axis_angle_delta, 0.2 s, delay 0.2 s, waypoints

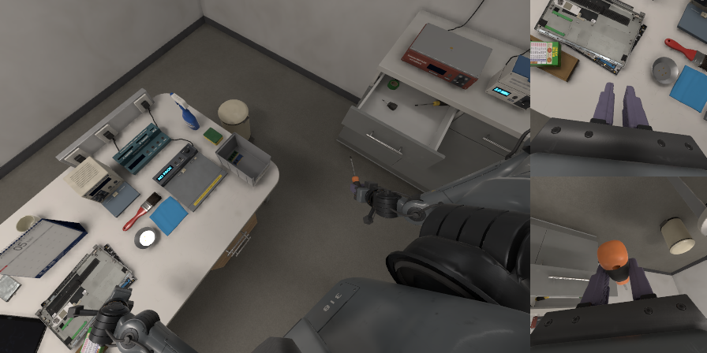R 167 -495 214, 43 -34 -84, 62 78 0, 32. L 422 429 221, 46 29 -84, 53 -85 0, 18. Base. Camera 203 -35 1013, 28 -23 -93, -63 -78 0

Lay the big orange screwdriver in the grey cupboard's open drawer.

right position: 0.1 0.0 0.0; gripper: 0.0
left position: 0.0 0.0 -0.1; rotation: -0.03 -0.03 1.00 0.7
base: 2.0 -10.5 -3.3
